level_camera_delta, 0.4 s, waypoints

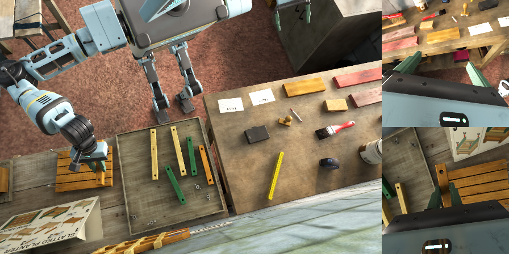R -312 844 126, 6 90 -43, -99 0 -13, 21. L 484 781 765, 26 58 -78, -92 39 -2, 110. Base. Camera 964, 3 94 33, 100 -3 0

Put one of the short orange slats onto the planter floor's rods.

R500546501500499500479 L500500500 B500500500
